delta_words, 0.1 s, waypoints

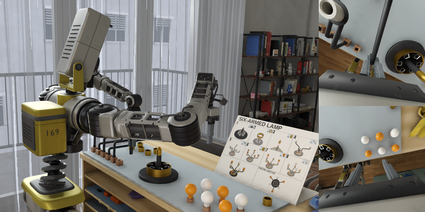R 167 346 1229, 0 100 0, 64 0 -77, 60. L -115 485 1587, -2 100 -2, 85 1 -53, 11. Base. Camera 613, 1 18 98, 100 -3 0

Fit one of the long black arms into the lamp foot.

R right 0 tipaway 0 L right 45 up 11 near 21 tipaway 1 ccw 16 tipright 1 close 11 B500500500
